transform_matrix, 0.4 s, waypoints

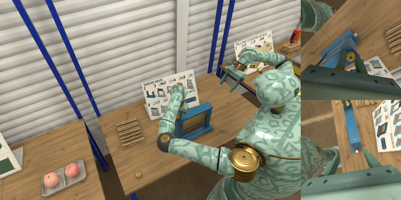R 381 -196 366, 17 50 -85, 95 -33 0, 74. L 510 100 243, 1 0 -100, 94 34 1, 25. Base. Camera 34 685 1139, 56 -45 -70, -70 -71 -9
right matrix: 0.279 0.945 0.169 0.381 0.803 -0.326 0.498 -0.196 0.526 -0.004 -0.850 0.366; gripper: 0.074
left matrix: -0.340 0.940 0.013 0.510 0.940 0.340 -0.001 0.100 -0.006 0.012 -1.000 0.243; gripper: 0.025
base: 0.000 0.000 0.000

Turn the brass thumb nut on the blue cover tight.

right matrix: 0.279 0.945 0.169 0.381 0.804 -0.326 0.498 -0.196 0.525 -0.003 -0.851 0.366
left matrix: 0.182 0.983 0.009 0.508 0.983 -0.182 -0.004 0.100 -0.002 0.010 -1.000 0.243; gripper: 0.000
